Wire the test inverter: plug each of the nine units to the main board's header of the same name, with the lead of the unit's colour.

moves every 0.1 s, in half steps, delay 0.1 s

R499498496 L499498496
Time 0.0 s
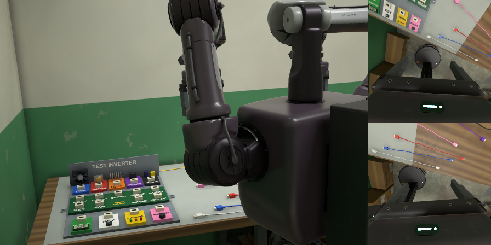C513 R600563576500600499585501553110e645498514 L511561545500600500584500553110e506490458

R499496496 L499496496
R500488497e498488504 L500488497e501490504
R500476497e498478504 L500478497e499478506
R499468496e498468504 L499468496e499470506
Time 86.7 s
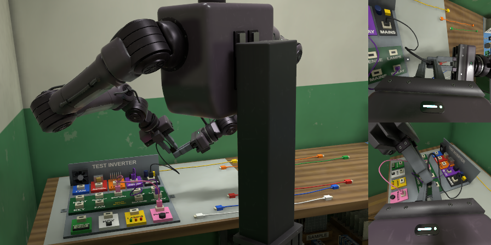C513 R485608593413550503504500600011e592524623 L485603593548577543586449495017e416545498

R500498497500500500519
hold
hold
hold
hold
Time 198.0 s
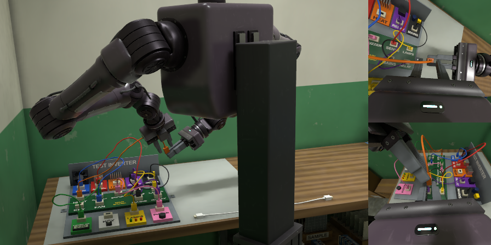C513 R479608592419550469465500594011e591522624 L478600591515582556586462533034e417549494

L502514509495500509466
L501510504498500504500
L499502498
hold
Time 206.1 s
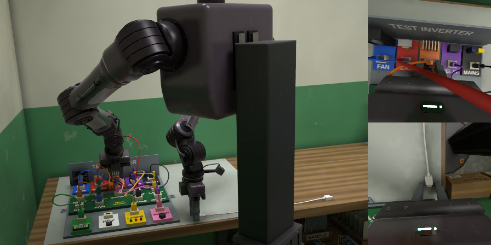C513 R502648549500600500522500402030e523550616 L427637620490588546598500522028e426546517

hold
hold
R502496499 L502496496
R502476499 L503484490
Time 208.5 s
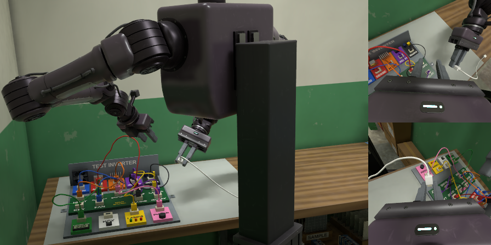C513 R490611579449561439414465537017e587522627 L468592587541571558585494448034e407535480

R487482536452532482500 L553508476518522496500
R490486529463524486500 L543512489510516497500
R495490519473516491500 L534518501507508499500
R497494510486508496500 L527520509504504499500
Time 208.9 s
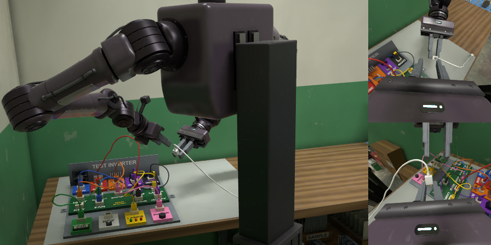C513 R488607587441546434423494564017e588523626 L480594583552562559575499434034e409539476

R498496501496502498500 L524520514
R499498496 L518518516
L516516513
L508510507
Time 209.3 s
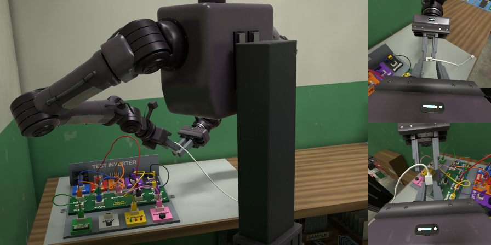C513 R487606589439542433426500567017e588523626 L485599586554560559574500433034e412543480

hold
hold
hold
L500498497
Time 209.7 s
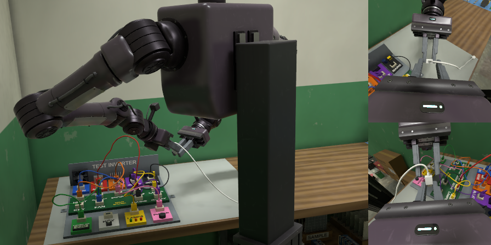C513 R487606589439542433426500567017e588523626 L486600587554560559574500433034e412545482

hold
L502500499
L504504502501500504500
L507506505501500507466
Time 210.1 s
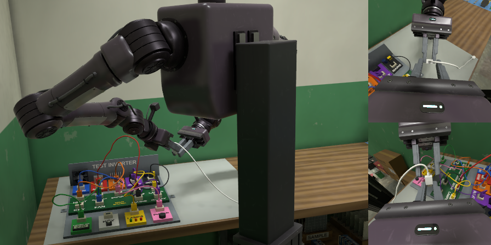C513 R487606589439542433426500567017e588523626 L486600588554560559574500433034e412545482

L505504503499500506500
hold
hold
hold
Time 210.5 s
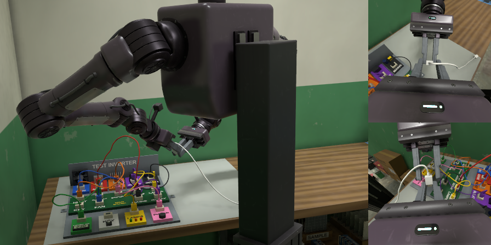C513 R487606589439542433426500567017e588523626 L487602589551562559574502433034e413545484

hold
hold
hold
R500498497500502500513
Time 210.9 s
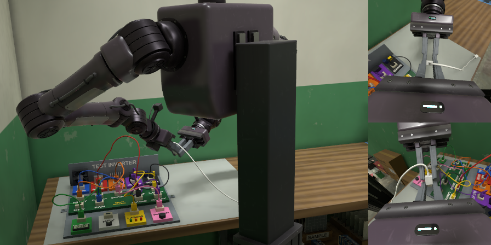C513 R487606589439542433426500567017e588523626 L487602589551562559574502433017e413545484

hold
hold
hold
hold
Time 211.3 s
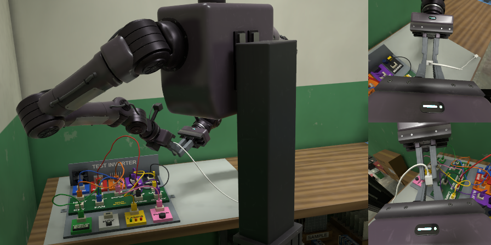C513 R487606589439542433426500567019e588523626 L487602589552562559574502433017e413545484

hold
R504498499 L496496495
R516490513502500499500 L482486484497498500500
R526484520504502492500 L462478474494494499500e483472475
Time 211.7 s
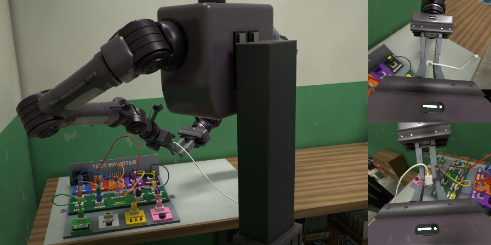C513 R488606589439542433426500568030e588523626 L487601589551562559574502433017e413545484

R524494504510508474500 L433482474488484501500e480464468
R516510485514516456530 L409488475482476504500e482462468
R510520471519522447500 L396490475478472505500
R508522468523526441500 L392494476477468503500
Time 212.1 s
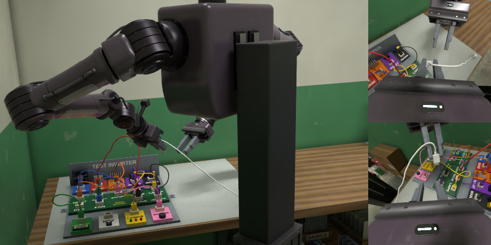C513 R493606591444558440432510572030e592518624 L473598584544568559581498442017e409538476

R510522467524528443500 L391496479480466503500
R512522470526530446500e440524527 L391500479481466505500
R514522469530534448500 L393508477481464505500
R512518470533534451500 L393518477484464505500
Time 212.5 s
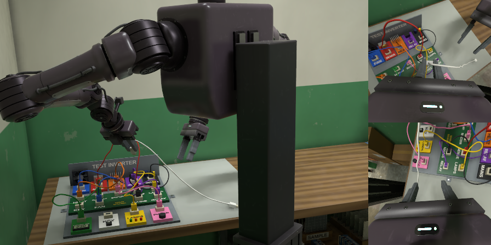C513 R495611584466586463456520587060e585521628 L448597579527579556593492465017e407531470

R513516472532534457500 L396528478487464506500
R510514474530532464500e345538510 L397534477488462507500e499492493
R507510479526526472500e354514503 L397538477489462509500
R506506488520518480500e387498495 L403538480493464508500
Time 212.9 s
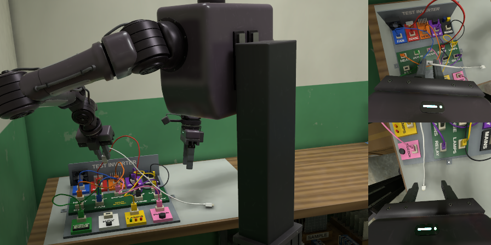C513 R497615578491599491485508599060e556531633 L425603575508586551600494494017e406529466

L420544482495470507500
R508502497502502496500 L440550486495476507500
R506500498 L465554492497484505500
L482558496498492501500
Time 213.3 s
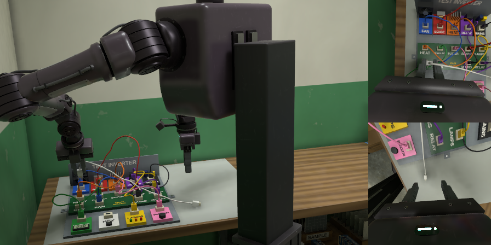C513 R498616576500600500493500600060e542531632 L405614571492588547598499518017e407531466

L493562498500496500500
L502562499
L502554499
L502542499
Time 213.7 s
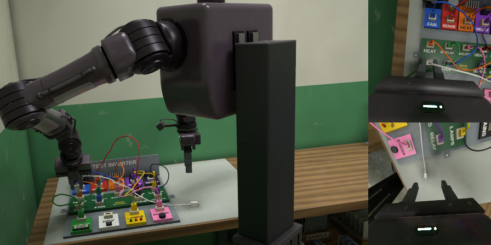C513 R498616576500600500493500600060e541531632 L403628570490588546598500522017e409536468

L503522498
hold
hold
hold
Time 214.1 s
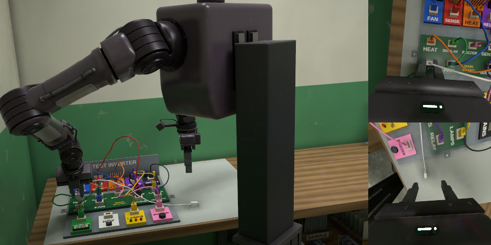C513 R498616576500600500493500600060e541531632 L403634570490588546598500522017e410539469

hold
R503498500 L501498502
R506498501
hold
L503498500
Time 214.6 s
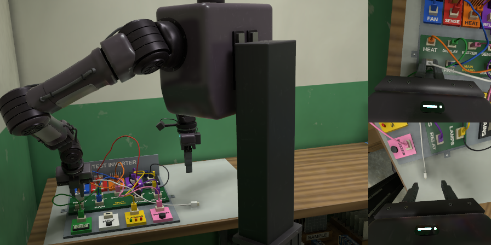C513 R498615576500600500493500600060e542531632 L403634570490588546598500522017e410539470

R502500499
R502500499500500500470
R505508496500502500500e496496501 L502502499497500500500
R512524493e493494501 L503506498493500501500
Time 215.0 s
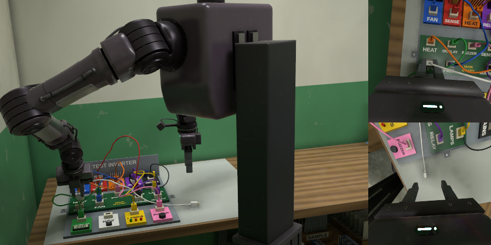C513 R498616576500600500494500600060e542531632 L403634571490588546598500522017e410539470

R517540489501504502500e492496499 L503508498493500501500e497498522
R520550487501506502500e498510497 L503510500
R524556486500506500500e508524494 L501510502
R526556485 L503512498
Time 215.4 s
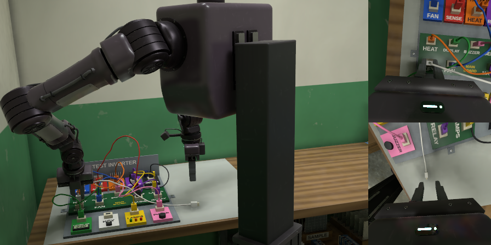C513 R502626574500600500497500600030e540531632 L403636571490590542598501522017e410539473

R520546487500504500500 L503514498
R514534492 L503520498499500498500
R509520495 L502524496
R502508499 L502528496
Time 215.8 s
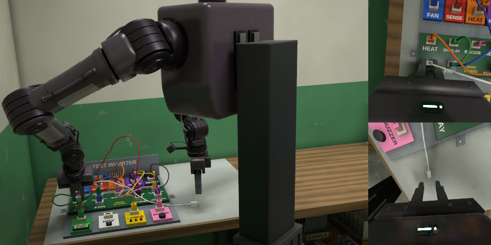C513 R506635571500600501499499600030e542537630 L403637571490590543597500522017e410540473

L502530496
hold
L502516496
L502506496
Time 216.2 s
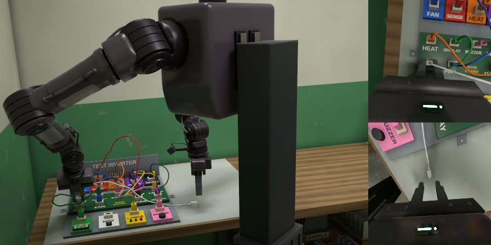C513 R506636571500600500499500600030e543537630 L403638571490590543597500522017e410541474

L503500498
hold
L503500498
hold
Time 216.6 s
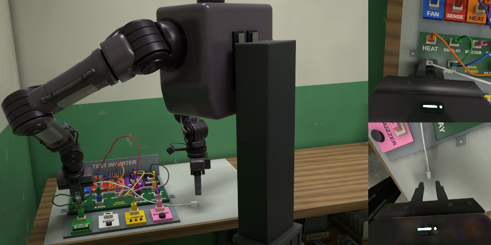C513 R505636572500600500499500600030e543537630 L403638571491590542598500522017e410540473

R504500499 L503500498498500501511
R503512498
R502530499 L502500499
R502546499 L500498500500502500500
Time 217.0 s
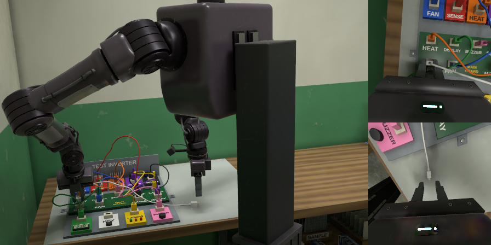C513 R506638571500600500499500600030e543538629 L403638571490590542597500522017e410540473

R500552497498498501500
R500542497e495512494 L501498502
R502522499501498502470 L503498500
R500508500
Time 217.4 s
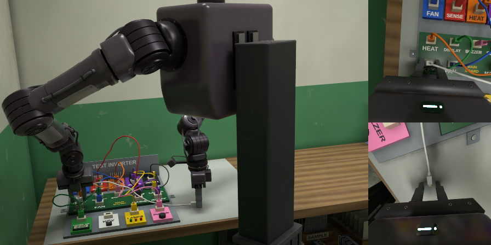C513 R506647571500600500498500600030e543542628 L403638571491590542598500521028e410540474

R502502499500500500500
hold
hold
hold
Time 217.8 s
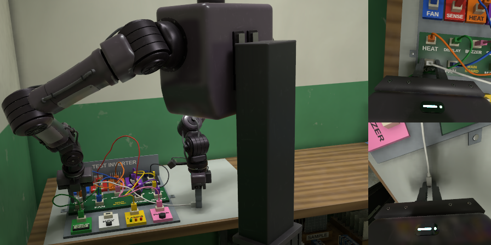C513 R506648571500600500498500600011e542542627 L403638571491590542598500521028e410540474

hold
R501486502 L504486492
R501462502500500503500 L505464483500500500506
R492440503494496515500 L506440475
R480424510489488534500 L509420470e489460463
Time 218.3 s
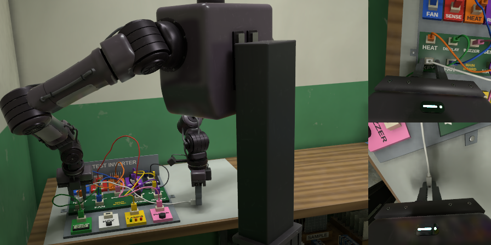C513 R505644571499600500498500600011e543541628 L403634569491590542598500521028e409539471

R472416517484484548500 L515408470e490458462
R468412520483482556500 L520404474502498499500e493458465
R458418531484480564500 L535410480503498495500
R445428543486482567500 L556418487504498489500
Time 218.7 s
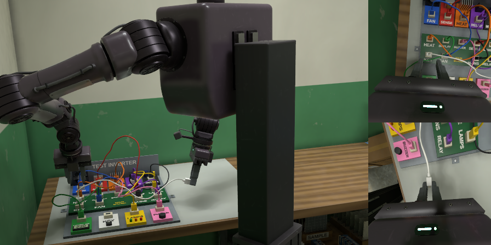C513 R499626575468594488485508599011e571525632 L406615563491590543598500522034e408529461

R438440554489484567500 L572426494506496485500
R439450558491486563500 L582436501506494482500
R448460551494488553500 L589440503508494481500
R461470538497492541500 L591440505508494481500
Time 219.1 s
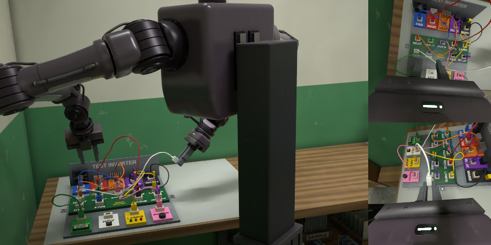C513 R487612586430567474469505595011e590518626 L421598561498588547596489525034e408525457

R479480522498496527500 L593446505508494481500
L600454508507494479500
L604470512507496479500e494512531
R500500497500500500500 L605490519508496481500e495522539
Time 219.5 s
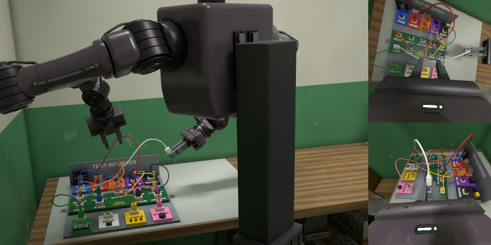C513 R481608592419550470465500594011e590519626 L442586563509585552592473529034e407525458

L605504524508494481500e500534548
L607510525507494479500e504542550
L599516529505496481500e509548554
L588528537506498485500e517554558
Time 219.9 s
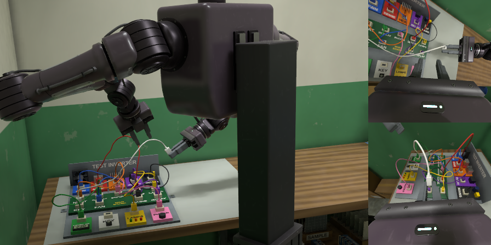C513 R481608592419550470465500594011e589519626 L465586568519580557585458531034e407532469

L566540548504498489500e521552555
L537548553e521542549
L515546552502500499500e518530542
L500534546
